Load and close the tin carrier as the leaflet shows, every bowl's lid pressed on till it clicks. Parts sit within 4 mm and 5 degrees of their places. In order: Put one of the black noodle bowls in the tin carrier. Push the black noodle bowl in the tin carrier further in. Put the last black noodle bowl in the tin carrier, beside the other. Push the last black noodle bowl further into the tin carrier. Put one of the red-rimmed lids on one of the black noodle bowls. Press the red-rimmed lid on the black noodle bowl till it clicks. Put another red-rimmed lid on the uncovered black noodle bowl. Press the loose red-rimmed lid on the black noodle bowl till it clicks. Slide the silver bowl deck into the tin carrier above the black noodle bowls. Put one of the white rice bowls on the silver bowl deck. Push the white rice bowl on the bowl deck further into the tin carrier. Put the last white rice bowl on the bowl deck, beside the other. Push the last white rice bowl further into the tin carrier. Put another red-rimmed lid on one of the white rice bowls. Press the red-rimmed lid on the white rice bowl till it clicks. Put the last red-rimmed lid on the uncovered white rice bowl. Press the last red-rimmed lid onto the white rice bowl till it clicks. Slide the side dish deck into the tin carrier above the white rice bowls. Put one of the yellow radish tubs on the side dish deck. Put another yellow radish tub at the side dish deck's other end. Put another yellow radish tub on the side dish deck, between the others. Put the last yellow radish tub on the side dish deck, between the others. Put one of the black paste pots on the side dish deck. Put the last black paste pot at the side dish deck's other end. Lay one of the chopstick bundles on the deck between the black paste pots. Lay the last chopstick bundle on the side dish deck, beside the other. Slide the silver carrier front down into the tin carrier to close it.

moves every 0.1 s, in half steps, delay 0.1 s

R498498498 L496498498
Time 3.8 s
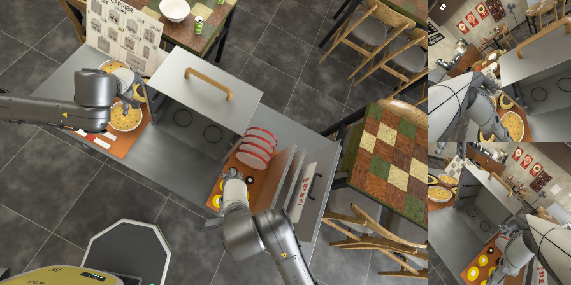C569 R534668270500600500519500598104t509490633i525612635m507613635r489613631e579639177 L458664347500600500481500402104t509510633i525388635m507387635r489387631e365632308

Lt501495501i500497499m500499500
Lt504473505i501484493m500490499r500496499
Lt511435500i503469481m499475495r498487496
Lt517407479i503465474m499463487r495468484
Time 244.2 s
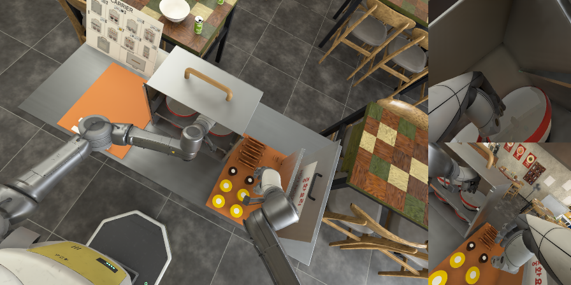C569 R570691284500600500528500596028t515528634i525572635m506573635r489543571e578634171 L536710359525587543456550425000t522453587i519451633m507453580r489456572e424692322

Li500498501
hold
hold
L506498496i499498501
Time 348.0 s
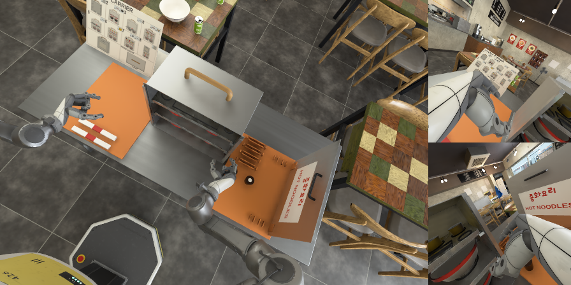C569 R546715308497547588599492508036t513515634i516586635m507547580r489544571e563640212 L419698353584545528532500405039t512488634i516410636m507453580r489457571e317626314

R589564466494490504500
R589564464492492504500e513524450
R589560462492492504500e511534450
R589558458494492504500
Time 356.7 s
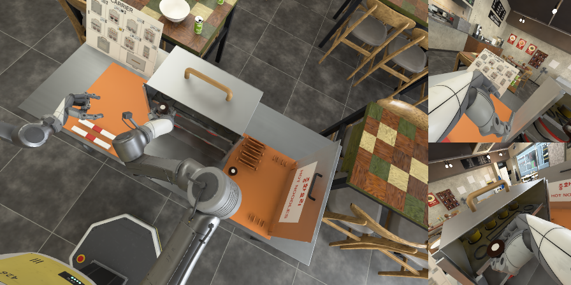C569 R480694355491555583599500511022t514524634i516576635m507549568r489546560e520626264 L419698353584546528532500405039t512488634i516410636m507453580r489457571e317626314

R511506576t499522494e454502525
R509502564t499522494e462508521
R509504546502500500500t499522494
R507504532t499522494
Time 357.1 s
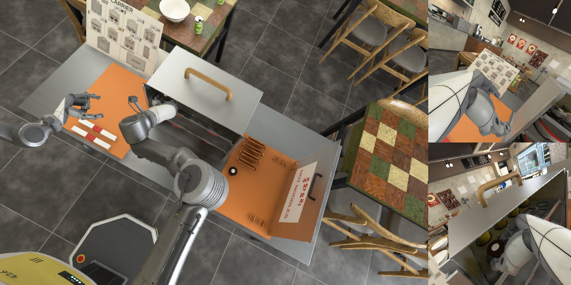C569 R482696370491555583599500511022t514524634i516576635m507549568r489546560e512627269 L418699353584545528532500405039t512488634i516410636m507453580r489457571e317626314

R504506520t499522494
R502506512t499522494
R502506504t499522494
R502504500t499522494
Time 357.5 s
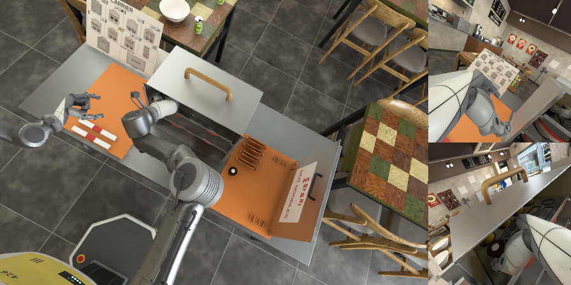C569 R483698375491554583599500511022t514524634i516576635m507549568r489546560e510630270 L419698353584546528532500405039t512488634i516410636m507453580r489457571e317626314

Rt499522494
Rt499522494
Rt499522494
Rt499522494
Rt499511498i502489498
Rt500499500i500499500
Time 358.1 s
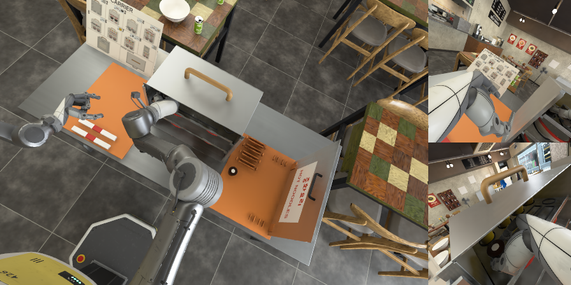C569 R483699375491554583599500511022t514524634i516576635m507549568r489546560e509631270 L419698353584545528532500405039t512488634i516410636m507453580r489457571e317626314

Ri500501500
hold
Rt500500499i500501500
Rt500499500
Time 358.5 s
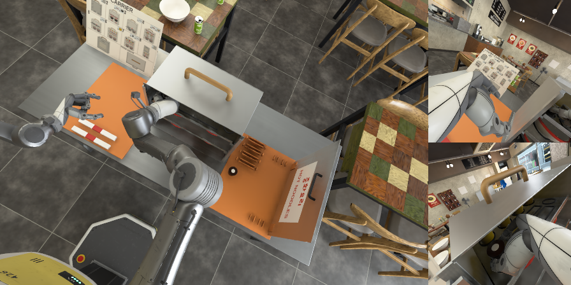C569 R483699375491554583599500511025t514522634i516578635m507549568r489546560e509631270 L419698353584545528532500405039t512488634i516410636m507453580r489457571e317626314

Rt499495500i500505500m500500501r500500501
Ri500506500m500499506r500498505
Rt499497500i500504500r500497507
Rm500500506r500497507
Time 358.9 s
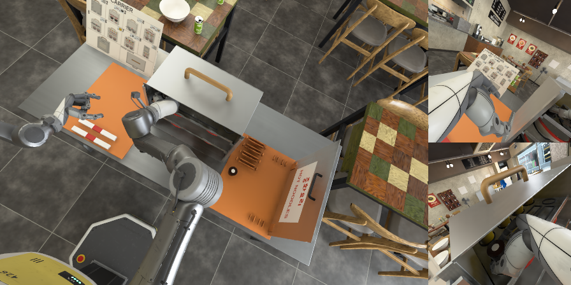C569 R483699375491554583599500511032t513518634i516583635m507548571r489545563e509631270 L419698353584545528532500405039t512488634i516410636m507453580r489457571e317626314

Rt500501500m500500506r500499506
Rm500499506
R500498492
R500496486r500500501
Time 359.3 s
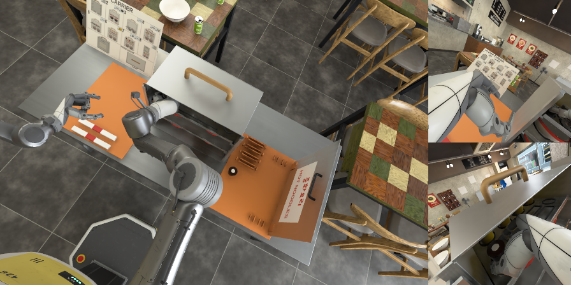C569 R483699375491554583599500511031t513518634i516584635m507547579r489543570e509631270 L419698353584545528532500405039t512488634i516410636m507453580r489457571e317626314

R500492476
R497490464
R493490446
R493488432
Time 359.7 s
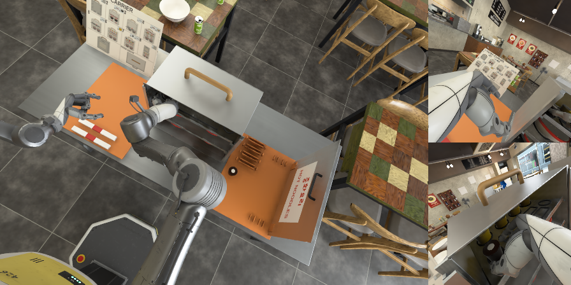C569 R482698369491554584599500511031t513518634i516584635m507547580r489543571e511629269 L419698353584545528532500405039t512488634i516410636m507453580r489457571e317626314

R497488422
R504490416
R518498416
R537512419
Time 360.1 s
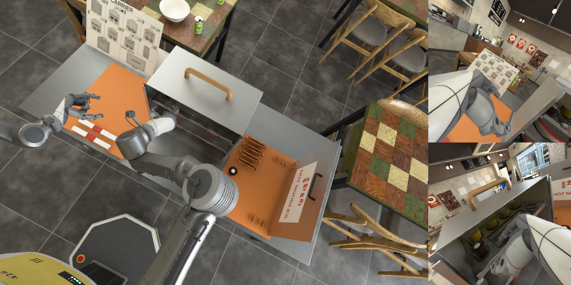C569 R482695354491554584599500511031t513518634i516584635m507547580r489543571e517624265 L419698353584545528532500405039t512488634i516410636m507453580r489457571e317626314

R553526427498498500500
R567538433
R575546435
R577550435
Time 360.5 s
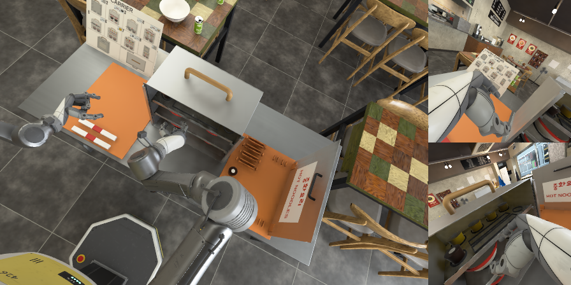C569 R493702339490555583599500512031t513518634i516584635m507547580r489543571e528624258 L419698353584545528532500405039t512488634i516410636m507453580r489457571e317626314

R577548437500498498500
R577546437
R579548439498496500500
R581548445498496500500
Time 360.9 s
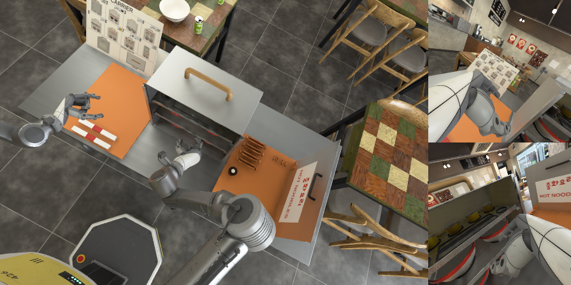C569 R509712327489555583599499513031t513518634i516584635m507547580r489543571e540629248 L419698353584545528532500405039t512488634i516410636m507453580r489457571e317626314

R585548448498496500500
R585548452498496498500e555540429
R587550454498494498500e557548419
R587550454498494498500e549538423
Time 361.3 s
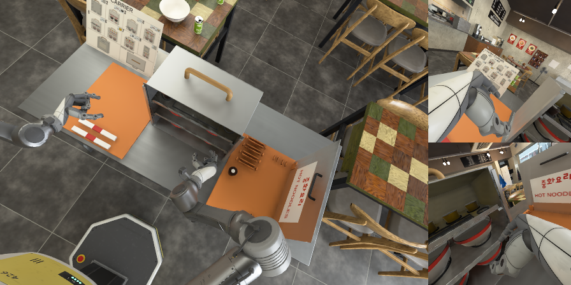C569 R526722317487557581599498516031t513518634i516584635m507547580r489543571e552634235 L419699353584545528532500405039t512488634i516410636m507453580r489457571e317626314

R587548456498494498500e543538421
R587550458498494498500e537536425
R589550462498494498500
R589548464498494498500e521530442 Le502500502
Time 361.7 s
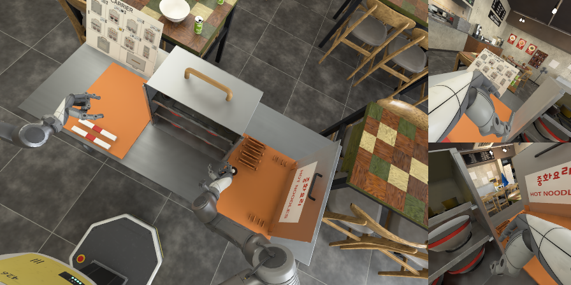C569 R544733309485558580598497521031t513518634i516584635m507547580r489543571e561642219 L419698353584546528532500405039t512488634i516410636m507453580r489457571e317626314

R585548466498494500500e519538440
R579546467498496500500
R568536473498496498500
R550524479
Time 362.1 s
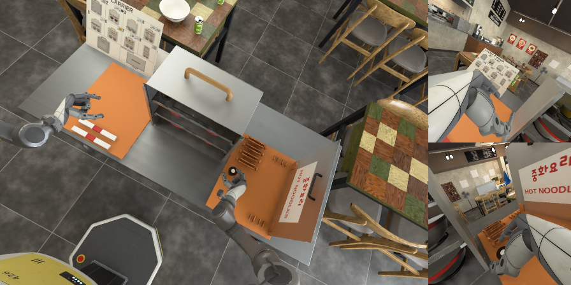C569 R561743302482560578597497525031t513518634i516584635m507547580r489543571e565649207 L419698353584546528532500405039t512488634i516410636m507453580r489457571e316626314

R530514487
R512506494
R504500498
hold
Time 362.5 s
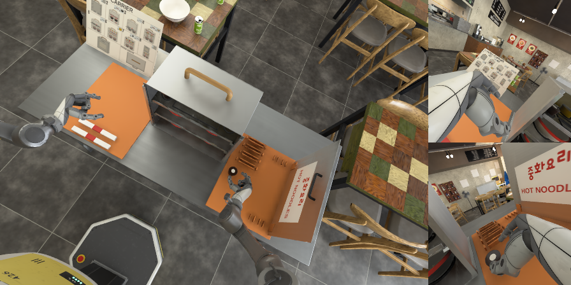C569 R567746300482560578597496525031t513518634i516584635m507547580r489543571e565651205 L419698353584546528532500405039t512488634i516410636m507453580r489457571e316626314

hold
R498498498500498500500
hold
R498498498500500500500
hold
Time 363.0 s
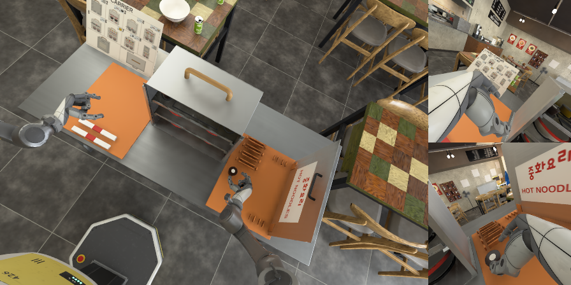C569 R567747300481560578596496526031t513518634i516584635m507547580r489543571e565651204 L419698353584546528532500405039t512488634i516410636m507453580r489457571e316626314

R498500500t499498500i500502500
R498506504
R496516508
R496528512
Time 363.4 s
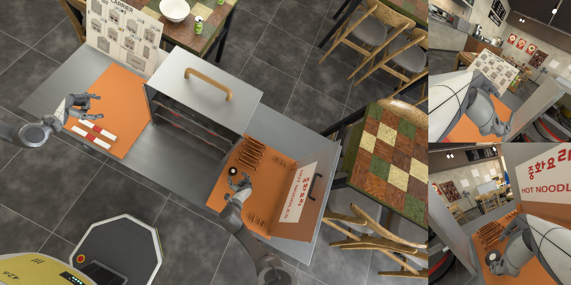C569 R567747300481560578597497526033t513517634i516585635m507547580r489543571e565652205 L419698353584546528532500405039t512488634i516410636m507453580r489457571e316626314

R496534514
R494534516
R494530514
R494522512
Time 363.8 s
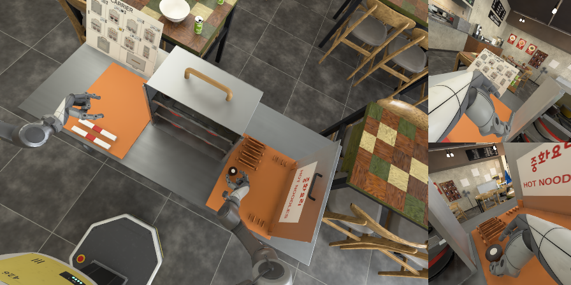C569 R566754304481560578596497526033t513517634i516585635m507547580r489543571e564657209 L419698353584546528532500405039t512488634i516410636m507453580r489457571e316626314

R498512508
R498506504
hold
hold
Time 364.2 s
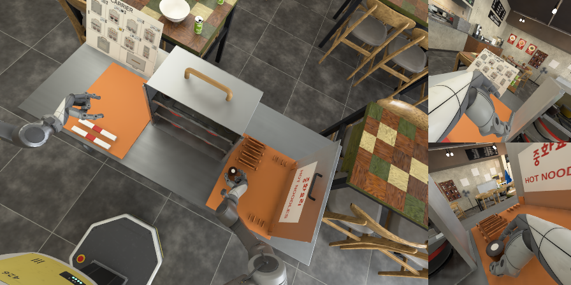C569 R566758306481560578597497526033t513516634i516585635m507547580r489543571e562661211 L419698353584546528532500405039t512488634i516410636m507453580r489457571e316626314

hold
hold
hold
R496496500
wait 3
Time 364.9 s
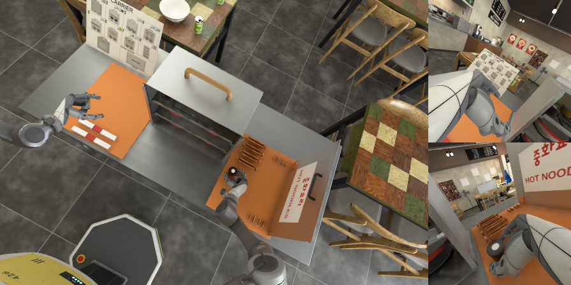C569 R566757306481560578597497526033t513516634i516585635m507547580r489543571e562661212 L419698353584546528532500405039t512488634i516410636m507453580r489457571e316626314

Rt500503500i500497500
Rt501507500i500493500
Rt501510500i500490500
Rt501510500i500489500
Rt500499500i501499500
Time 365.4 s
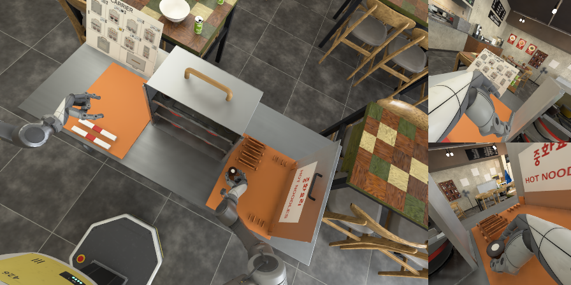C569 R566757306481560578597497526023t514523634i516579636m507547580r489543571e562661212 L419698353584546528532500405039t512488634i516410636m507453580r489457571e316626314

Rt500506498i501492498m500500499r500501499
Rt501515496i502484496m500500496r500500497
Rt501521495i502481495r500500497
R500498498t501520495m500500497r500500497
